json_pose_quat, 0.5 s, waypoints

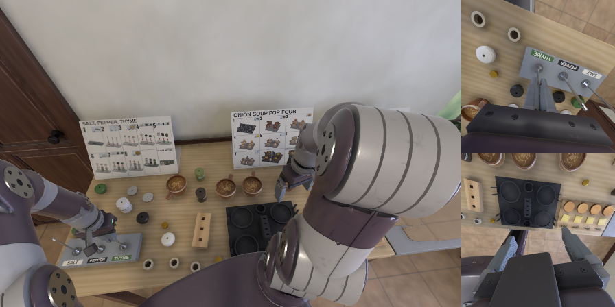R 240 -333 1173, 0 -1 -100, 0 -100 1, 94. L 397 258 1005, 1 0 -100, 14 99 0, 5. Base. Head -22 48. Camera 15 -30 1704, 62 -26 -74, -38 -92 0
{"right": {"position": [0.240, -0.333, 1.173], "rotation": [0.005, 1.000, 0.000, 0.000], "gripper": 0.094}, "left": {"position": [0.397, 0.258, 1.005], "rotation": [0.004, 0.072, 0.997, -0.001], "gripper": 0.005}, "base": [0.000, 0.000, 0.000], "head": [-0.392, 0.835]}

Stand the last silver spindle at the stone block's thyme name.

{"right": {"position": [0.239, -0.333, 1.173]}, "left": {"position": [0.396, 0.258, 0.994], "gripper": 0.000}, "base": [0.000, 0.000, -0.001]}
